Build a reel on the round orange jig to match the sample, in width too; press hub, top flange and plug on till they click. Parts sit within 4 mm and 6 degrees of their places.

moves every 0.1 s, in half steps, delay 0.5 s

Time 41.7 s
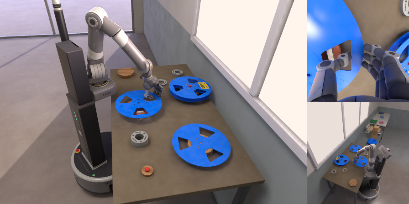C536 R503721570525595521573467560029t500473675i530523677m500526678r470523677e419583562

Re506500499
hold
hold
hold
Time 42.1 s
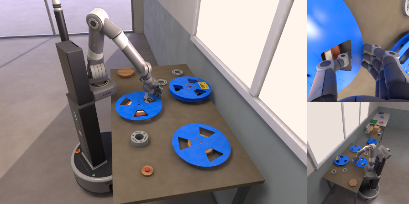C536 R503724570527594523572465560029t500473675i530523677m500525678r470523677e420584560

Rt500505499i500497499m500496499r500497499
R500500500t500499500i500499500m500499500r500499500
Rt500498500i500502500m500502500r500502500
Rt500497500i500503500m500503500r500503500
Rt500497500i500504500m500504500r500504500
Rt500497500i500504500m500504500r500504500
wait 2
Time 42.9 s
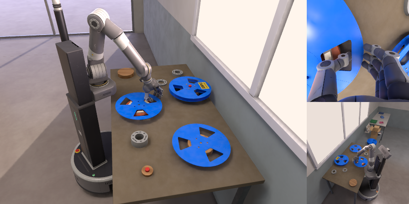C536 R503726570527594522572465560030t500472675i530523678m500526678r470524678e422585559

hold
hold
hold
Rt500499499
